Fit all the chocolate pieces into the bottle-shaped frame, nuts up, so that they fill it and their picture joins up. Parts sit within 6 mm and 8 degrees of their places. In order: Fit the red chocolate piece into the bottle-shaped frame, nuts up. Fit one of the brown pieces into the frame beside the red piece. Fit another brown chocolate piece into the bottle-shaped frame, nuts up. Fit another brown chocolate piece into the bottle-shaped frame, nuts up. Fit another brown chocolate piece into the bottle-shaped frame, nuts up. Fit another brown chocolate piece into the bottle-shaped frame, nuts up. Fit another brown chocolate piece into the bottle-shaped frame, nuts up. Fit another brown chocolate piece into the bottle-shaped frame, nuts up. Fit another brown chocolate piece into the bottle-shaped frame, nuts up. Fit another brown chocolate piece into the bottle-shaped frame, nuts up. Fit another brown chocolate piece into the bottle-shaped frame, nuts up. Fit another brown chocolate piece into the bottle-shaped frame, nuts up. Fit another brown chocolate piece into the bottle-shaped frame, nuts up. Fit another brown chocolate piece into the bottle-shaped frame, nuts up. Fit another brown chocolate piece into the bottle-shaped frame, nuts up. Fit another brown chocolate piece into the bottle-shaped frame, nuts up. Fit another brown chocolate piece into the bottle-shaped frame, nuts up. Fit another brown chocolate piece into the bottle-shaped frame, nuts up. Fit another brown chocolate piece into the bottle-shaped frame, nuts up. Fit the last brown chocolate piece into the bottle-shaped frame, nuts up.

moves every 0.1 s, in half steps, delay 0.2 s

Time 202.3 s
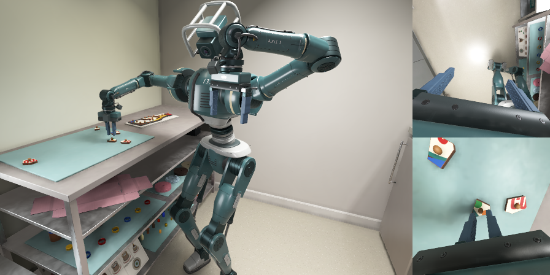C518 R369604565501600499599499489022e409532626 L516540418500600500435500576110e587494440

hold
R500512502
R500524502
R500528500
R500526500e498510498 Le500500500
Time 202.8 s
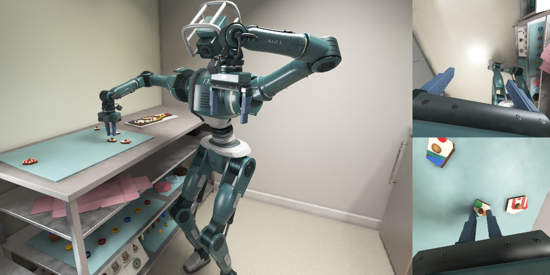C518 R369607565501600499599499489022e408532626 L516540418500600500434500576110e587494440

R500520500
R500512502
R498502500498500502500
R500500500
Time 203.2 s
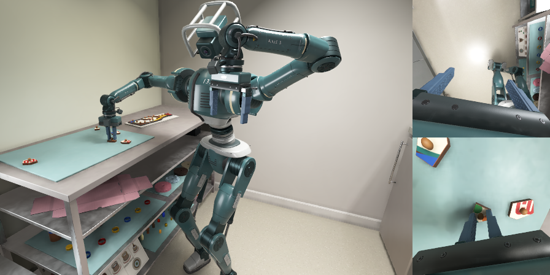C518 R369611565501600499599499489022e408534625 L516540418500600500434500576110e587494440

hold
R500500500500500500488
R500500500
hold
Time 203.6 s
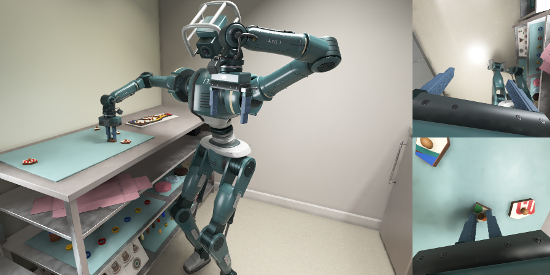C518 R369611565500600498599500489020e408534626 L516540418500600500434500576110e587494440

hold
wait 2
R500482500
R500462500
R501450504500498500500
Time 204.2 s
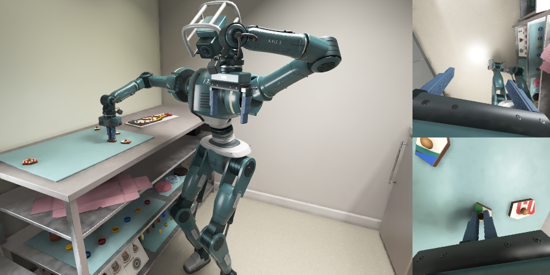C518 R369611565500600499599500489011e408534626 L516540418500600500434500576110e587494440

R504448511500494500500
R506460524500486500500
R509478536500476500500
R511490549500468500500
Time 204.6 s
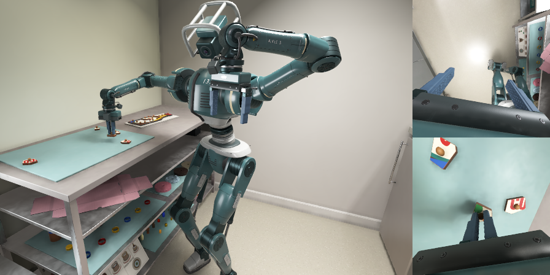C518 R369601566500600498600500492011e412534630 L516540418500600500434500576110e587494440

R513494558502464498500
R515494560502462498500
R514496562500462500500
R514496562500462500500
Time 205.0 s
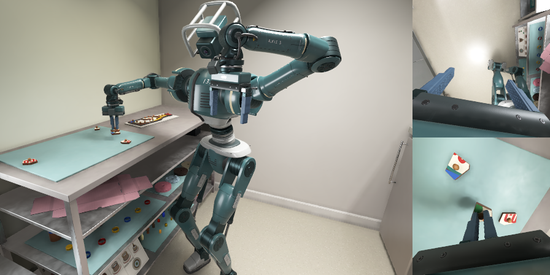C518 R372598577500600499599500516011e420538637 L516540418500600500434500576110e587494440

R514496562500462500500e546524527
R513496560500462500500e546524525
R513498560500462500500e546522523
R515498560502462500500
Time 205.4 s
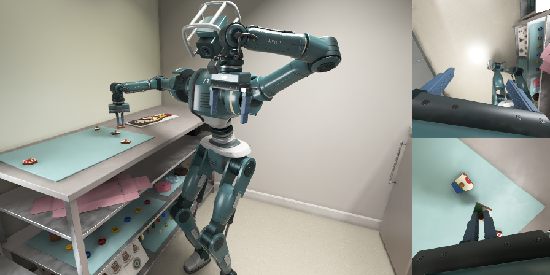C518 R375597590500600499590500543011e431542644 L516540418500600500434500576110e587494440

R515496560502462500500
R514498562500462500500
R514498562500462500500
R515498560500462500500
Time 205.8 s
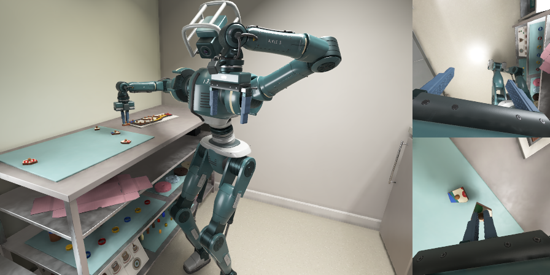C518 R378597603500600499575500566011e441545648 L516540418500600500434500576110e587494440

R515500560500462500500e537510509
R512500562500462500500e539510510
R513500560502460500500e537504509
R515500560502460500500e533504507
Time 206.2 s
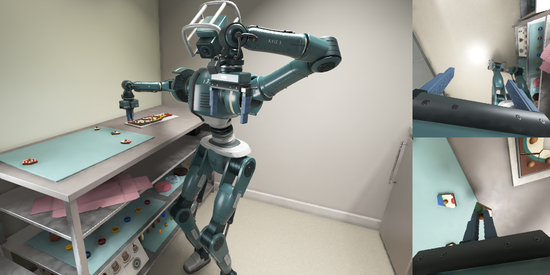C518 R382596616500600499553501585011e450547650 L516540418500600500434500576110e587494440

R515502560500462500500
R514502562500462500500
R514504562500462500500
R513504560500462500500
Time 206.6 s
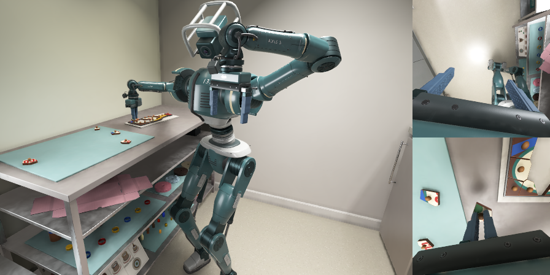C518 R385597629500600499527501596011e457547652 L516540418500600500434500576110e587494440

R513502560500462500500e526500503
R515502560502462500500e522500502
R515504560502460500500e520498502
R514504562500460500500e518498502
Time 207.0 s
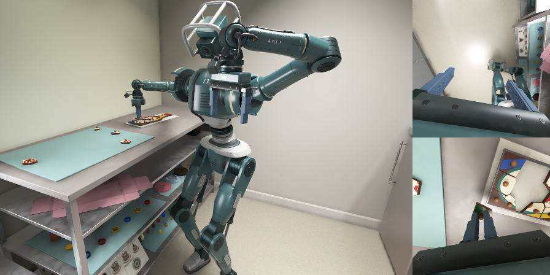C518 R388597642500600499500501600011e463546652 L516540418500600500434500576110e587494440

R514506562500462500500
R515506560500462500500
R513504558500462500500
R512504551500466500500
